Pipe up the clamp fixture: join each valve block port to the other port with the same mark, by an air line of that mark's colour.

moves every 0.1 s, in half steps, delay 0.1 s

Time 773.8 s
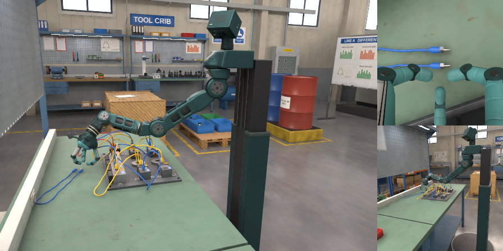C514 R376631574478597497558516580027t500478636i519511636m481511636e465587595

R479532493499506497500
R486528498
R496522499500502500500
R500516500
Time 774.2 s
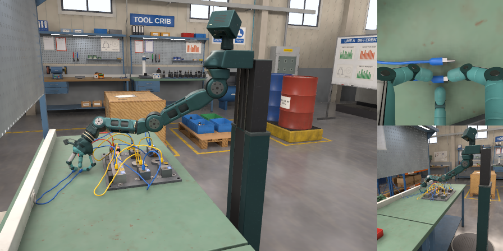C514 R372638573480598497561515578027t500478636i519511636m481511636e461580594

R500510500
hold
R500502500
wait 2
Rt500503500i498499500m502499500
Rt500505500i496498500m504498500
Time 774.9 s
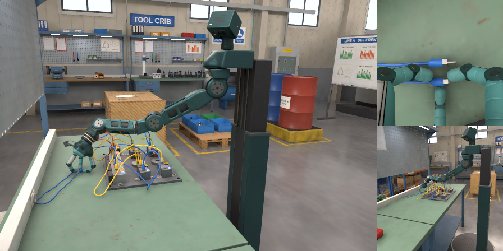C514 R372640573480598497562515577027t500478636i519511636m481511636e460580594

Rt500505500
Rt500504500i496498500m504498500
Rt500504500i496498500m504498500
Rt500504500i500500501m501499500
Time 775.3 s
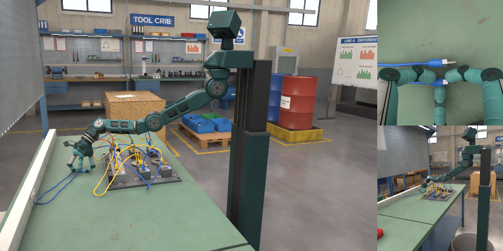C514 R372640573480598497562515577017t500484636i515509636m485509636e460580594

Rt500499500i499500500
Rt500502497i494496496m506497496
Rt500507494i488493491m512493492
Rt500510492i485491488m515491488
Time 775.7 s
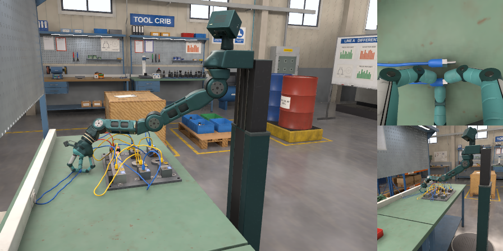C514 R372640573480598497562515577015t500485636i514508636m486508636e460580594

Rt500509494
R500494500i488493490
R500486500t500506496m515492490
R500466500
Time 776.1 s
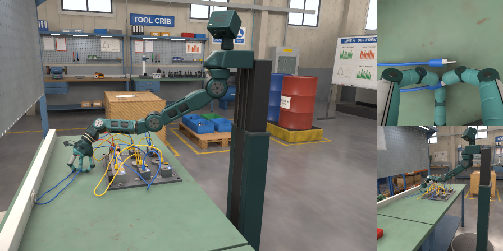C514 R372639573480598497562515577011t500489634i512507635m486508635e460580594

R502444501500496500500
R506416494499480502500
R513402487499464504500
R519408481498454506500
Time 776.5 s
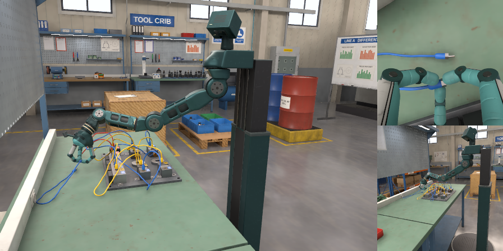C514 R373625572479598495553516583011t500489634i512507635m486508635e460580594

R521424480498448506500
R520438477498444506500i487494490m515492489
R521448475497444508500i487494490
R524456472496444507500i487495490
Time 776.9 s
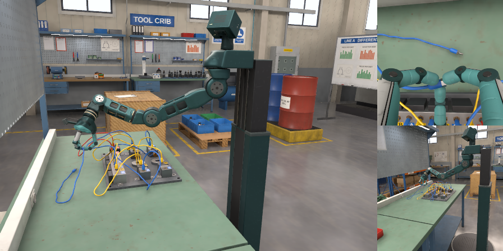C514 R378609567478596485516519597011t500489634i512507635m486508635e457575596

R526464466494446506500t500505496i487495490
R528472461494446506500i487495490
R526482458494450506500i487495491m515491489
R517510468494470504500i487495490
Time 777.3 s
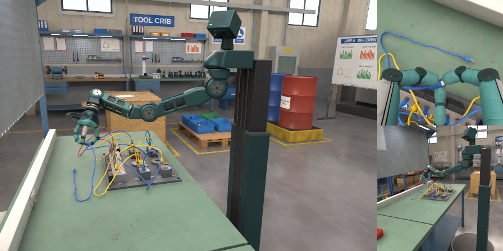C514 R384602560481594473475522594011t500488634i512507635m486508635e454568596

R505546485495492503500i487495490
R493582502498514499500i487495491
R483608513501528498500i487495490
R483620513501528498500i487495490
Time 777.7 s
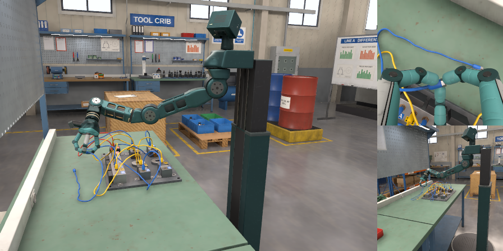C514 R384614557480593470474524593011t500488634i512507635m486508635e456571595

R488616511500522500500i487496490
R494590506i487496490
R499560502i487496490m516491488
R500528500t500505497i487496490
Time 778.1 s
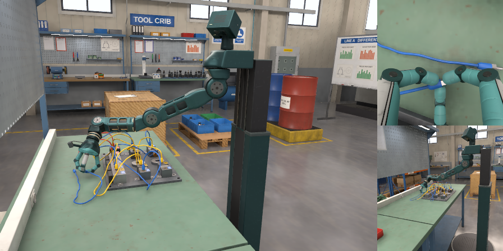C514 R382636559477593473485524596011t500488634i512507635m486508635e458575595

Ri486496491
Ri486496491m515492489
Ri486496491
Rt500504498i490497493m512494492
Rt500501499i496499498m504498498
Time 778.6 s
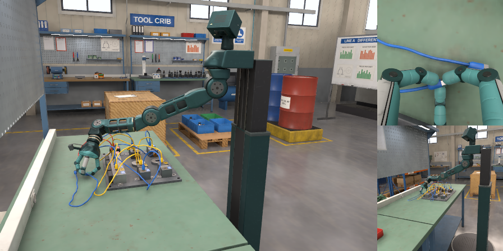C514 R382638559477593473485524596011t500489634i512507635m486508635e457573595

Rt500499500i501500500m499500500
Rt500498500i501501500
R499502502t500498500i502501500m499501500
Rt500497500i502501500m498501500
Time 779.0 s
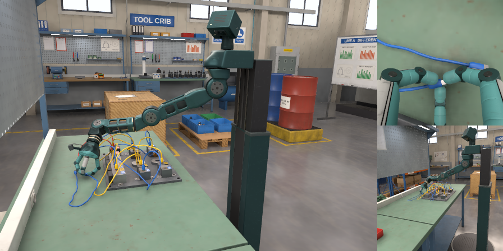C514 R382638559477593473485524596013t500487635i513507636m485509636e457573595

Rt500496500i503502500m496502500
R500502500i503502499
Ri502501500m496503501
hold
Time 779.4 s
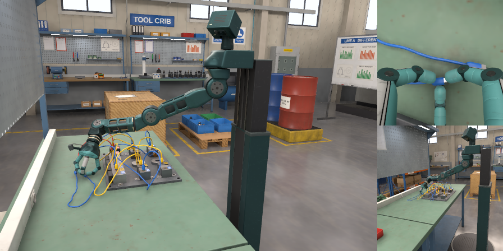C514 R382638559477593473485524596019t500483635i516509635m484509634e456573595

Rm496502501
hold
hold
Rm497502502
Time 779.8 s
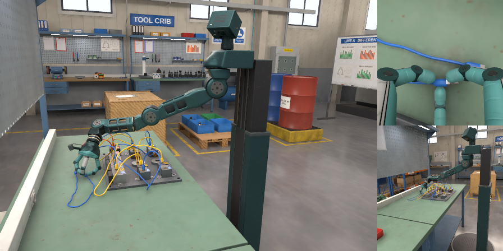C514 R382638559477593473485524596022t500482635i517510636m482510634e456573595

hold
hold
R500500500t500501500
R500490500e502490501
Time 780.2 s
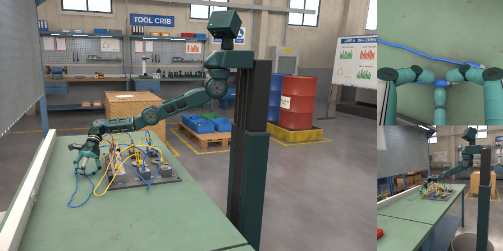C514 R382638559477593473485524596022t500482635i517510636m481511635e456573595

R500474500e502476501
R500456500t500498500m501499500e506472500
R502450501t500497501m503498500e506472500
R500454500i501500500e503466499
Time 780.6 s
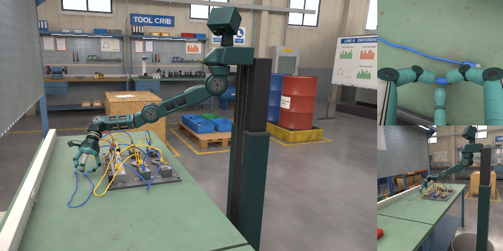C514 R382633559477593473485524596024t500483635i517510636m479512636e457569595

R500462500t500498501i501500501e500464500
R500466500e500464500
R500474500e496454499
Re496464499
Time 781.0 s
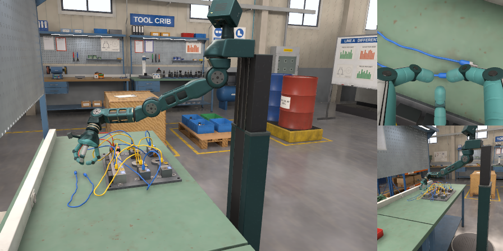C514 R382624559477593473485524596024t500480636i517510636m482510636e457561595

hold
hold
hold
hold
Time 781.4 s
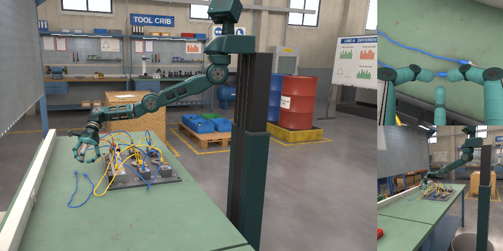C514 R382622559477593473485524596024t500480636i517510637m482510636e457557595

R500508500509510503500
R501514503520518504500
R504518501525522506500
R501518503525524508500
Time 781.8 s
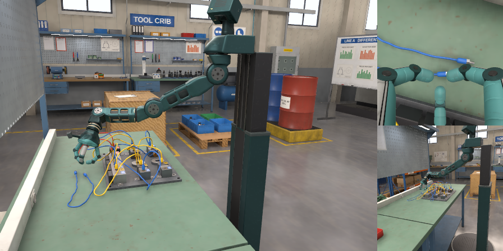C514 R382624560474595481492517598024t500480636i517510637m482510636e461564593

R501520503525524508500
R501518504525522508500
R501520503525522508500
R501520503523522508500
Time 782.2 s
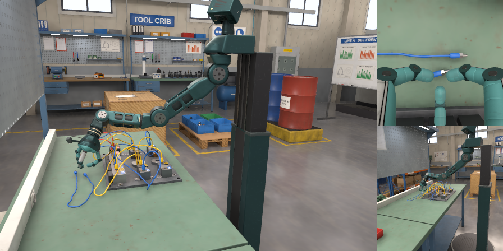C514 R382628561466594505509498600024t500480636i518510637m482510636e467573588

R501518503525522508500
R501520503525522508500
R499520502525522508500
R499520504523522508500
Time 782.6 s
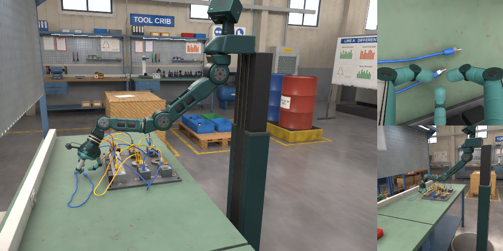C514 R382633562464589527526482595024t500480636i518510637m482510636e471575582

R499518502515514505500
R500520500
R500516500
R500510500
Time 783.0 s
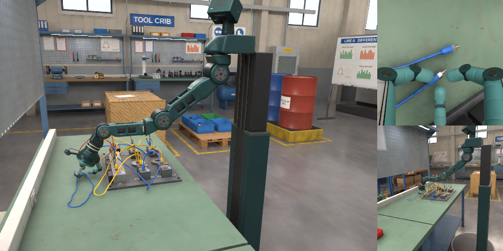C514 R382637563464584541537472589024t500480636i518510637m482510636e470573577

R500504500
hold
hold
Rt500505500i496497500m504498500
hold
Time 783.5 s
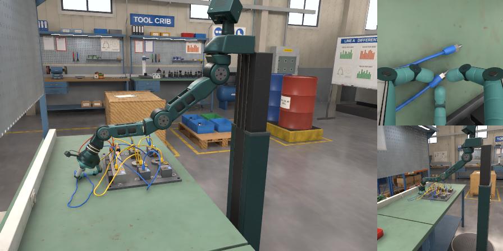C514 R382638563464584541537472589024t500480636i518510637m482510636e470573577

Ri495497500m504498501
Rt500504500i495497499m504498500
Ri496498500m504498500
Rt500499500i499499499m502499499
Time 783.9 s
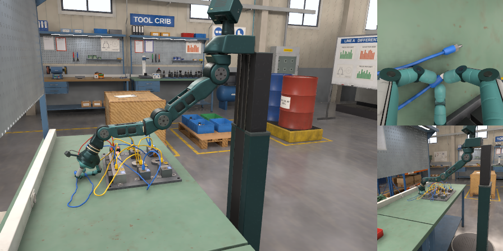C514 R382638563464584541537472589014t500485636i512507637m486508637e470573577

Rt500502497i496497496m507496494
Rt500506495i492495493m511494491
Rt500509494i491495493m512493491
Rt500510494i493496495
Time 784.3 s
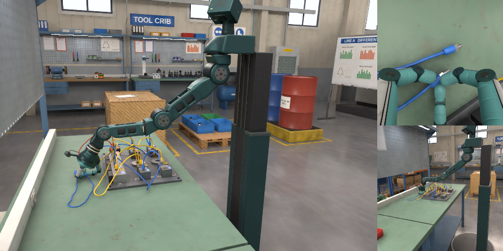C514 R382638563464584541537472589009t500484636i507504633m487507636e470573577

R500498500t500511493i496498498
R500492500
R500484500
R500474500
